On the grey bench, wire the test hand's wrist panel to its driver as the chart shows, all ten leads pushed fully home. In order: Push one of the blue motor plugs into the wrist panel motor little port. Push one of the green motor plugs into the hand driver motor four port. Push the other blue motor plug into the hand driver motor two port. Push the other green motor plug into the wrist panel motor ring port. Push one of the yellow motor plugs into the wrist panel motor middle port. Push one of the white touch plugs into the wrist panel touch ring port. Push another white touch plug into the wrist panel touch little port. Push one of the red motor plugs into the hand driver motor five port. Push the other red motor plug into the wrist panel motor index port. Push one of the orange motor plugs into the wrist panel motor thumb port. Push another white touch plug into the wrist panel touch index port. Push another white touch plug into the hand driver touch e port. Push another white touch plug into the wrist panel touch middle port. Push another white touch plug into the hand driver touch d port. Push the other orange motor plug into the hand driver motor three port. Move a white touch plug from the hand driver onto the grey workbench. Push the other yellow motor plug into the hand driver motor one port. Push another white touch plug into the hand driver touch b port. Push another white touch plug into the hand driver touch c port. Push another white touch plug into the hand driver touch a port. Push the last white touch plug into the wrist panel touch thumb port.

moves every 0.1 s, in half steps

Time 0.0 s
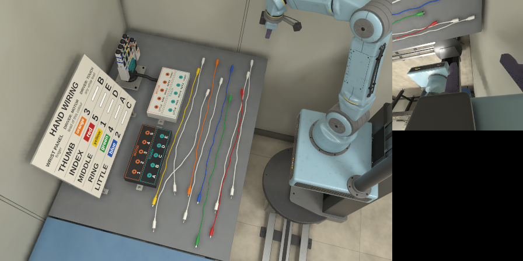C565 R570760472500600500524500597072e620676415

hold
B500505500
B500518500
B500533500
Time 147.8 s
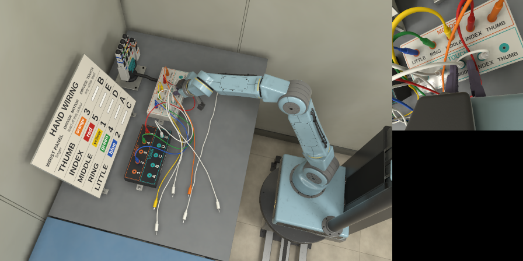C565 R481813442443577529544499590019e585753400

hold
hold
R501500497
R503496494
R510478490
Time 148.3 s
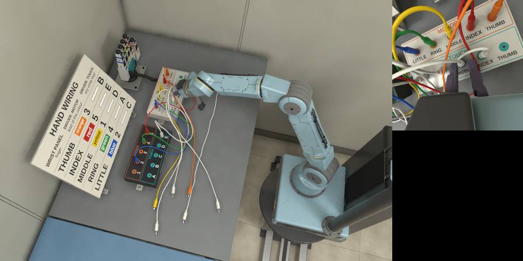C565 R482813442443577529544499590019e585753400

R522460486499502498500
R532440484493504495500
R539430479485508490500
R544430460477512483500
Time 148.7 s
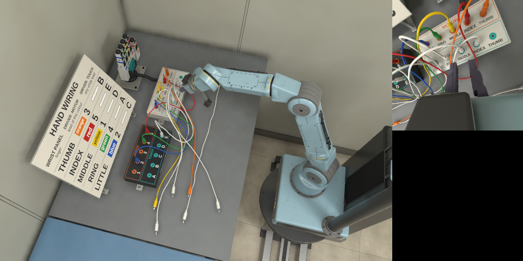C565 R489799438448582525548504587019e591749396

R543442437471516477500
R539462417468518474500
R531486403469518476500
R530498392467518477500
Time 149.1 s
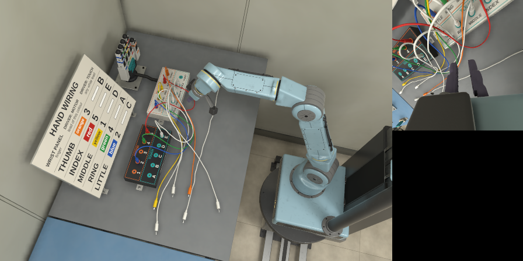C565 R497792419465593511561514578019e593747390

R529502395469518476500
R529502395468516474500
R528502393468516474500
R530504392468518474500
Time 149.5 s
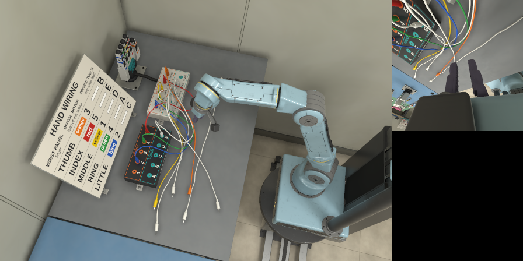C565 R503793396482598492573519565019e593746386

R529510390469518476500
R528514393467518477500
R528518393466518475500e497500495
R528522398468518474500
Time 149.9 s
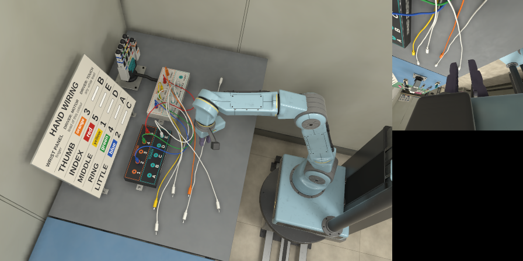C565 R509796373496595470585519549019e593745383

R528526398466518475500
R529528395466518475500
R528528398466516475500
R527528396466518475500
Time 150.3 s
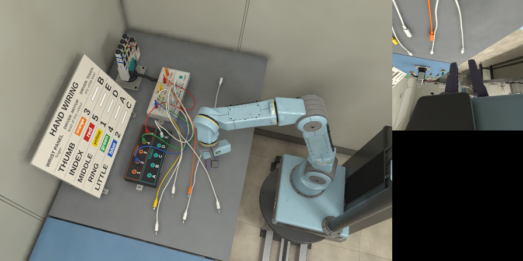C565 R515802351507584447594513533019e592745380

R526530399468518474500
R523536417469516476500
R517544436470516478500
R510550465474514482500
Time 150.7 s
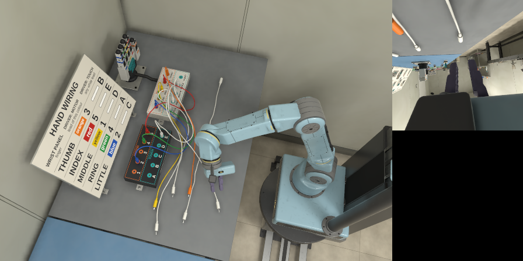C565 R519810334511569429598503519019e590746379

R503546489483510489500
R498528501492506493500
R500510500
hold
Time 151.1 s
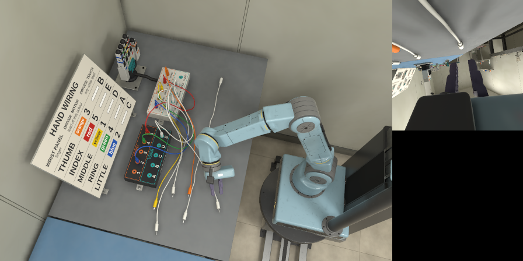C565 R519815334512564424599500515019e587747381

hold
hold
R502510487
R506522474
R509530467
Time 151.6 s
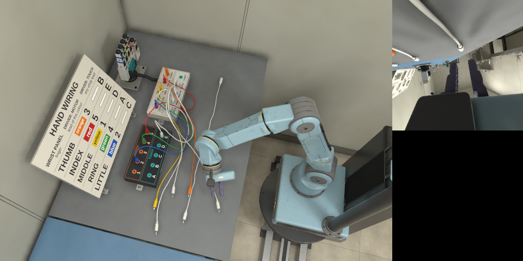C565 R520817331512565424599500515019e587747380

R509528470500502500500
R505526477
R503524485
R501522493
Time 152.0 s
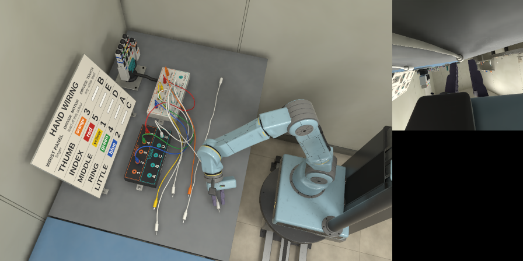C565 R521823326511565424599500514019e585748378

R500518500
R501512502
hold
hold
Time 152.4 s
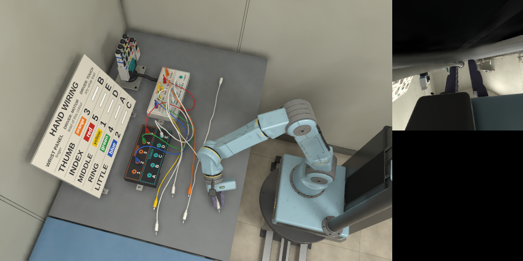C565 R521825326511564424599500514019e584749378

R498504501500500500491
R498504501500500500491
R498504501501500502491
R498504501501500502494
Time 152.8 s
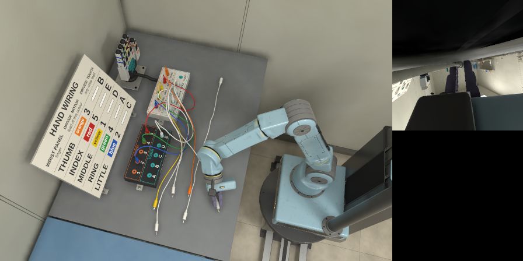C565 R521825326511564424599500514011e584749379

R498504501501500502494
R498504501501500502494
hold
hold
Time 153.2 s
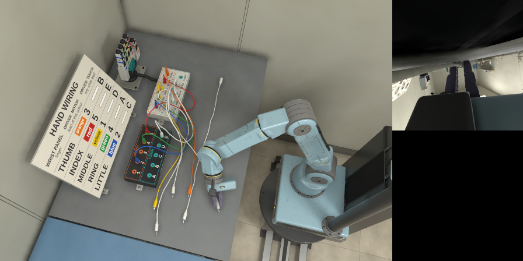C565 R521825326511564424599500514010e584749379

R497478499506496506500
R493452504512490514500
R483432519520482523500
R461426537527474528500
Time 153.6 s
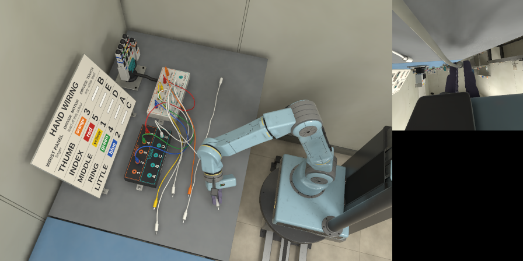C565 R519816328510571430597508522010e588747377

R450430550529472532500
R444440556530472534500
R440442561531472535500
R437444560531472535500
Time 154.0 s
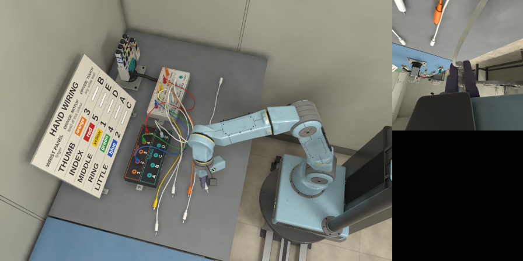C565 R508802340503587450586523546010e586747377

R440446561531472535500
R440448561531470535500
R438458562533470534500
R440470561530472534500
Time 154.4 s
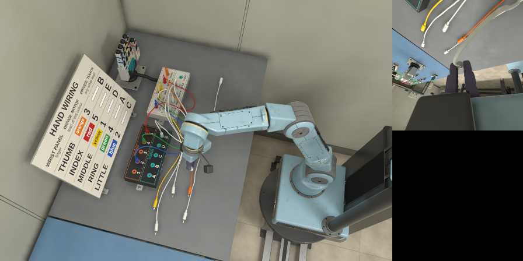C565 R496792351491594468568529567010e582750377

R440484561530472534500
R437492564531470535500
R438498562531470535500
R438502562531472535500
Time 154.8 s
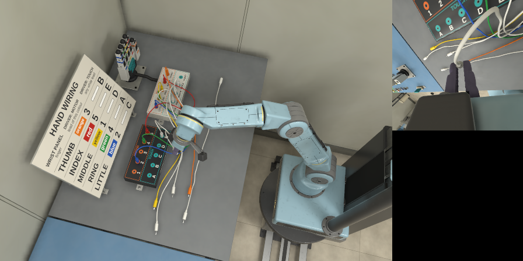C565 R482789366469594488541525588010e578752378

R436502563532472537500
R438506562531472535500e498504526
R449524553528472535500
R460548543526474531500
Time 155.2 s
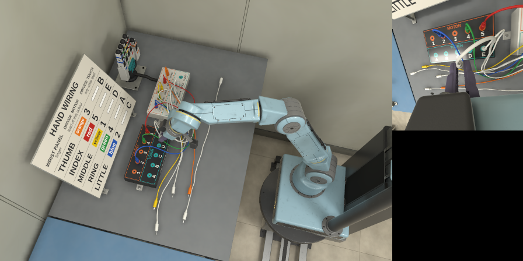C565 R469791379447585500516511598010e578753383

R478566522521480525500
R492578507514486517500
R500566500508492510500
R500548500
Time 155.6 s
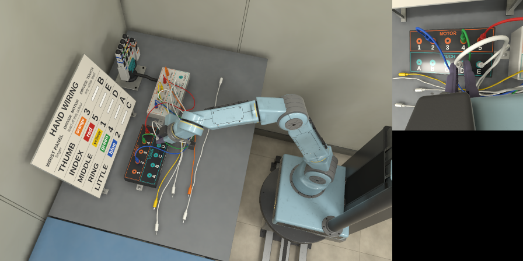C565 R466805382436577502504500600010e580752385

R502526499501500502500
R502510499
hold
hold
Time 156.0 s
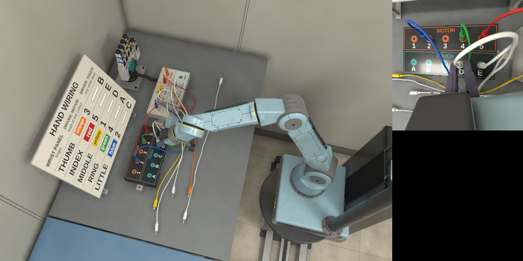C565 R466808382436576503504500600010e579752385

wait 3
R500504500499500498500
R500508500
R500510500
R500510500
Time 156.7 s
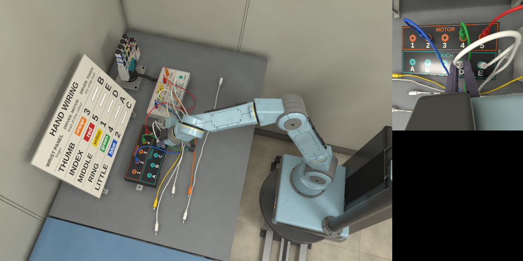C565 R466809382436577502504500600010e579752385

R500510500
R500508500
R500506500
R500508500
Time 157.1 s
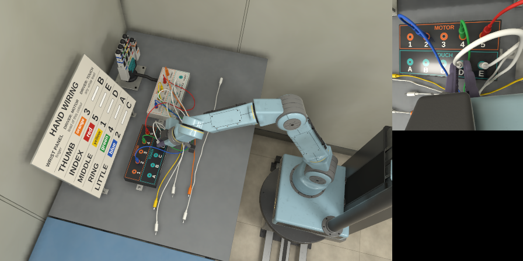C565 R466811382436577502504500600010e579753385

hold
hold
hold
R498512501
R497522499
